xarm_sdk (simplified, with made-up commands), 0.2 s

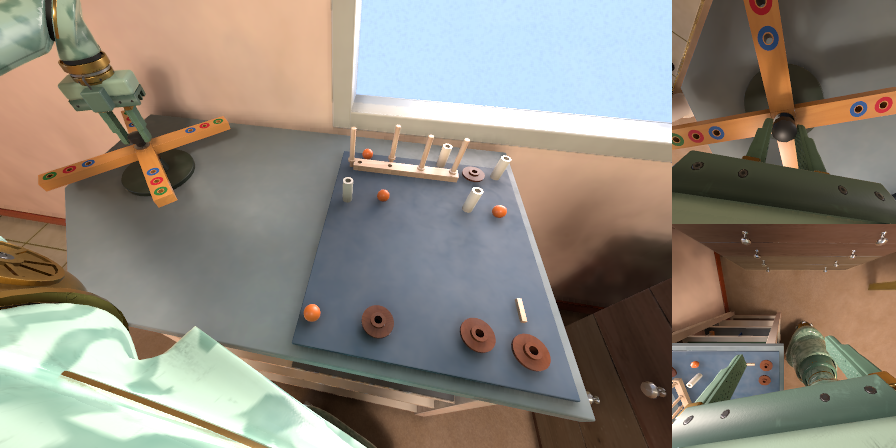R 389 -363 257, 0 0 -100, -84 -54 0, 110. L 386 659 103, 0 -1 -100, 66 -75 0, 31. Base. Head 30 52. Camera 170 37 433, 53 31 -79, 50 -87 0
right.set_servo_cartesian([388.7, -362.5, 257.2, -179.9, 0.3, -57.2])
right.set_gripper_position(850)
left.set_servo_cartesian([386.1, 659.1, 102.9, 179.9, 0.4, 41.6])
left.set_gripper_position(240)
base.move(0.0, 0.0, 0.0)
head.move(30.0, 51.9)

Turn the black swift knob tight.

right.set_servo_cartesian([389.6, -362.1, 257.3, -179.9, 0.2, -57.2])
left.set_servo_cartesian([388.5, 661.3, 102.5, 180.5, -0.1, 12.7])
left.set_gripper_position(195)
